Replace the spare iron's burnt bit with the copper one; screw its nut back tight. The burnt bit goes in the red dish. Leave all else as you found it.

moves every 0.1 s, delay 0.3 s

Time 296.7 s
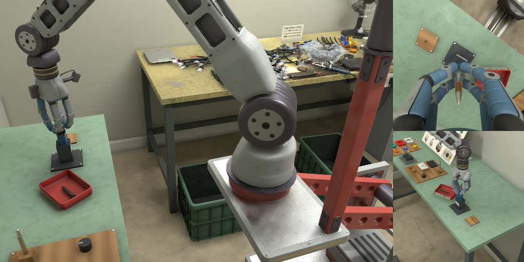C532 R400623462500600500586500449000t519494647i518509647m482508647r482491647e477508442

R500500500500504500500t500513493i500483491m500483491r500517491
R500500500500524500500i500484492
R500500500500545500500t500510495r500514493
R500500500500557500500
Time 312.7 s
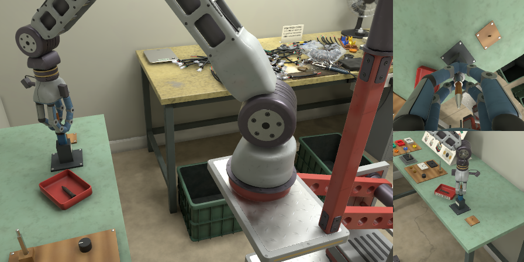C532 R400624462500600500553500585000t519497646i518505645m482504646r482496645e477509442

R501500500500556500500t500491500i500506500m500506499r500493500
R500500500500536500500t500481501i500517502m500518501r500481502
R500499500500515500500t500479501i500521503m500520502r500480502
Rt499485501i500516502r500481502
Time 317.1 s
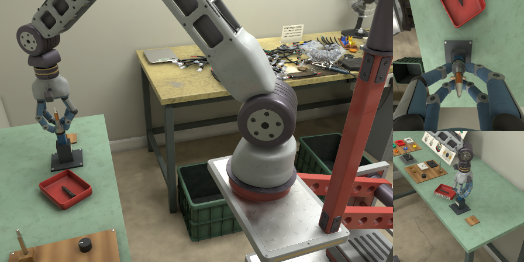C532 R400625466500600500401500486018t519484645i518518646m482504646r482495645e476509444

R507499495500555499500
R506500494500556500500
R505500493499556500500
R503500492499556500500
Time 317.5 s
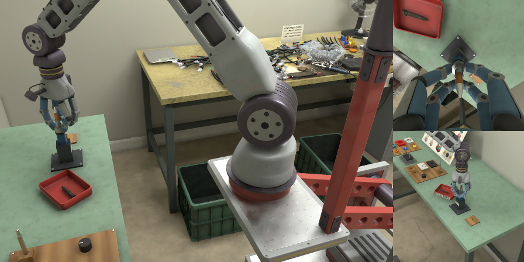C532 R403625466500600500420500560018t517484645i518518646m482504646r482495645e478508443

R502500494499544500500
R501499496500523500500
hold
hold
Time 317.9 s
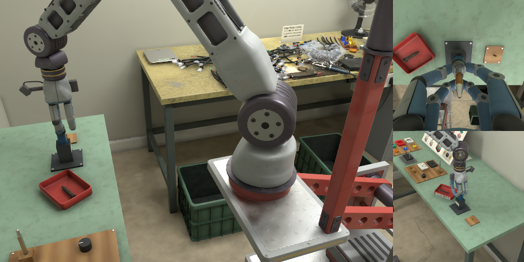C532 R404625463500600500485500599018t517484645i518518646m482504646r482495645e480507442

hold
R500499499500513500500
R500499497500525500500
R499500495499531500500
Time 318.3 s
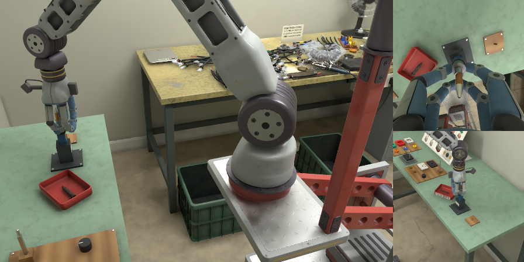C532 R405625462500600500497500600018t517484645i518518646m482504646r482495645e480507442

R499500495499530500500
R500499497500520500500
R501499499500509500500
hold
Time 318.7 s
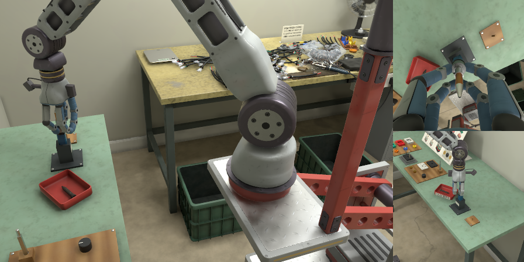C532 R404625461500600500529500596018t517484645i518517646m482504646r482495645e479507441

hold
R500499499500506500500t503541471i499444449
R500500498500511500500i499444449
R500500498499514500500i498444449
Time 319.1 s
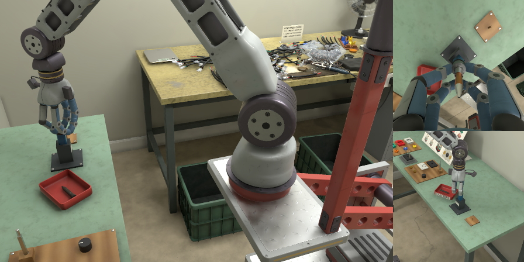C532 R404625460500600500541500591018t517484645i518517646m482504646r482495645e479507441

R499499498499514500500t500541471i498444449
R499499499500510500500i498444449
Ri498445449
R502500499i499445449
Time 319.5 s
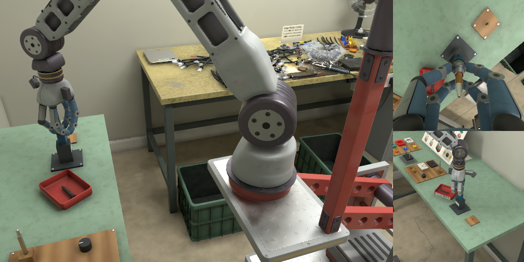C532 R404625460500600500553500585017t519484645i518517646m482504646r482495645e479507441

Ri499445449
R502500499499501500500i499445449
R501500498499506500500i499445449
R501500497500511500500i499445449
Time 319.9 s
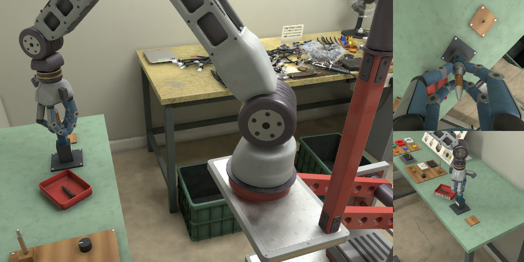C532 R403625460500600500558500581016t519485644i518517645m482504646r482495645e479507441

R501500497500513499500i499445450
R501500497500513499500i499445449
R501500497500509499500i499445449
hold
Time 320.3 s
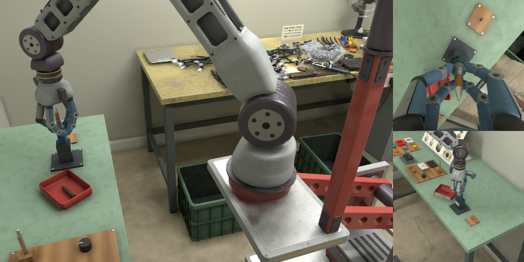C532 R403625460500600500567500574016t519485644i518517645m482504646r482495645e479507441

R503499496499501500500i500446451
hold
hold
Rt498530481i500454467m500454459r500545461
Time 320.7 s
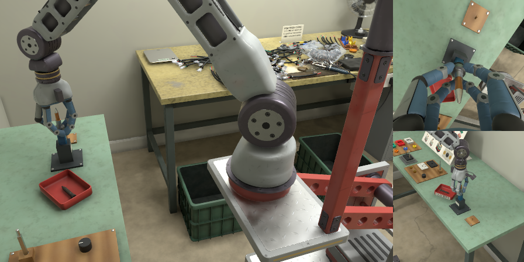C532 R402625460500600501573499568013t521487644i518516645m482504646r482495645e478507441

Rt499511495i500481492m500481490r500519490
Rt500499500i500500501m500499500r500501500
Ri500501500m500500499r500500499
Rt500500499m500500499r500500499
R502499498i500498499m500500499r500500499
R502490499t499500499i500499498m500501499r500499499
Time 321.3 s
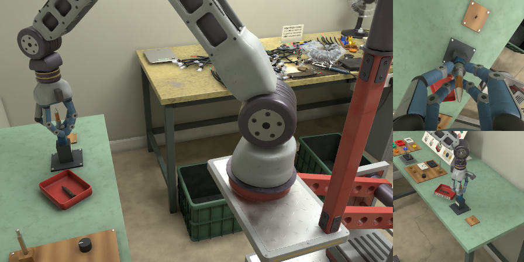C532 R403625459500600500573500568019t521484645i518519646m482506647r482493646e478507441

R501479499t499494500i500503499m500507500r500493500
R500469500t498487501i500509499m500514500r500485500
R500466500t498484502i500513501m500520501r500480501
R500463500t498486502i500513501m500521501r500481501
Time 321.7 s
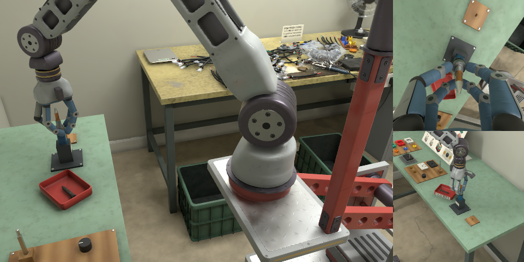C532 R403620459500600500573500568023t521482644i518521645m482508646r482491645e481505440

R500463500t499488501i500513501m500518500r500484501
R502463499t500489501i500512501m500515500r500486501
R507465498t500489500i500512500m500513500r500488500
R515470496t500489500i500512500m500512500r500488500
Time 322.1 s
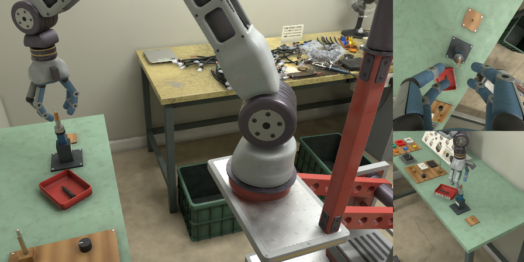C532 R403606459500600500573500568056t518463646i518536646m482531647r482469647e487502439

R523475494t500489500i500512500m500512500r500488500
R529481492t500489500i500512500m500512500r500488500
R531485492t500489500i500511500m500512500r500488500
R526490493t500489500i500511500m500511500r500489500
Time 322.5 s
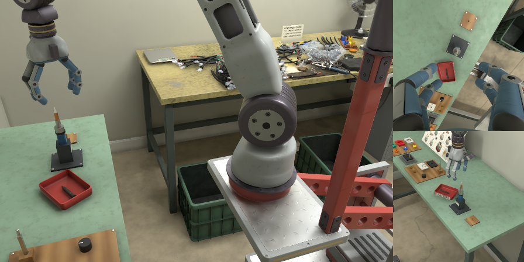C532 R409593457500600500573500568085t519449647i518550647m482546647r482454647e496497436

R518493495t500489500i500511500m500511500r500489500
R509497497t500489499i500511499m500511499r500489499
Rt500491499i500509499m500511499r500489499
Rt500495500i500506500m500510500r500490500
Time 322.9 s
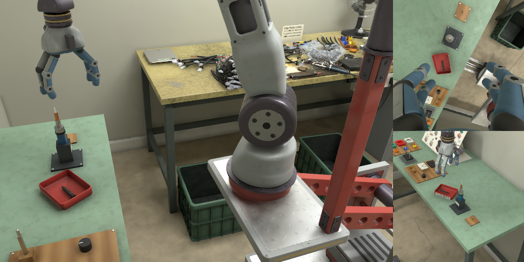C532 R419588454500600500573500568114t519435647i518565647m482560647r482440647e506492434

Rm500507500r500493500
hold
hold
hold
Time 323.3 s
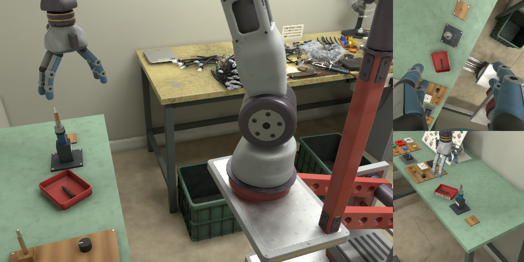C532 R420588454500600500573500568126t519426646i518574646m482574647r482426647e507492433

hold
hold
hold
hold
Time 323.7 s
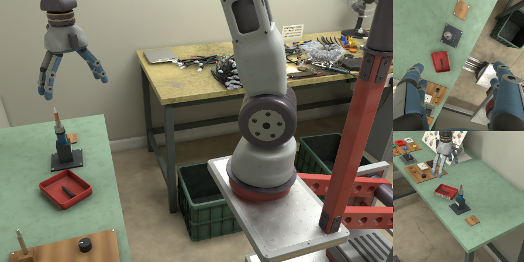C532 R420588454500600500573500568126t519426647i518574647m482574647r482426647e507492433

hold
hold
hold
hold
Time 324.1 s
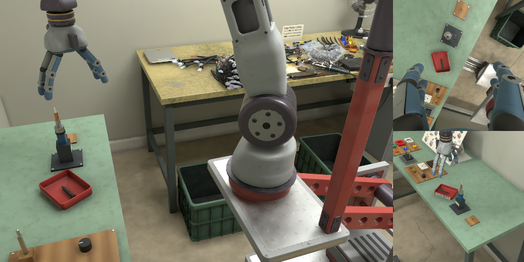C532 R420588454500600500573500568126t519426647i518574647m482574647r482426647e507492433

done
